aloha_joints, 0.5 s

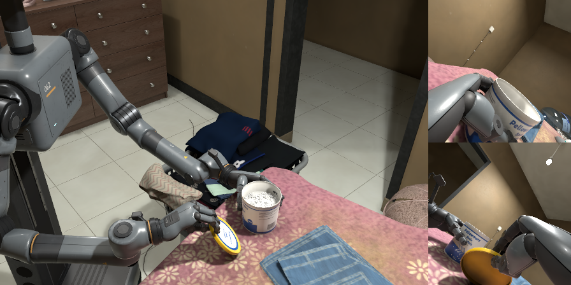R joints -10 26 -2 100 -54 18 80, 588 -262 93, 76 29 -58, 54 20 82, 0, tips 17 33 123, 24 49 123, 6 49 124, -13 48 120. L joints 33 -4 -32 57 12 1 84, 706 -144 63, 25 -95 -17, -97 -24 -10, 96, tips 16 7 123, 29 -110 122, 6 -103 125, -17 -100 121. Torso joints 612. Camera 668 -1021 859, -8 82 -56, 100 9 -1
[0.584, -0.063, -0.565, 0.992, 0.207, 0.010, 1.461, 1.00, 0.016, 0.007, 0.123, 0.029, -0.110, 0.122, 0.006, -0.103, 0.125, -0.017, -0.100, 0.121, -0.171, 0.462, -0.035, 1.743, -0.941, 0.312, 1.399, 0.00, 0.017, 0.033, 0.123, 0.024, 0.049, 0.123, 0.006, 0.049, 0.124, -0.013, 0.048, 0.120, 0.612]

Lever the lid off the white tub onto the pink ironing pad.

[0.586, -0.061, -0.568, 0.991, 0.208, 0.010, 1.462, 0.86, 0.017, -0.014, 0.127, 0.028, -0.097, 0.126, 0.006, -0.096, 0.125, -0.017, -0.098, 0.121, -0.293, 0.631, -0.091, 1.790, -0.958, 0.245, 1.509, 0.00, 0.018, 0.048, 0.118, 0.023, 0.041, 0.120, 0.006, 0.044, 0.121, -0.013, 0.047, 0.120, 0.612]
